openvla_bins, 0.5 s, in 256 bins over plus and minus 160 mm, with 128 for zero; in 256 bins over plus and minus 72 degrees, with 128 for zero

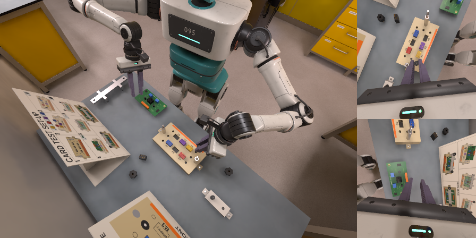R -195 -124 757, -9 74 67, -84 30 -45, 27. L 85 116 667, -34 38 86, 23 -85 47, 15. Base. Camera 754, 1 -47 -88

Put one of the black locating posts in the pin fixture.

128 128 128 128 128 128 54 128 139 157 128 129 129 20 128 128 128
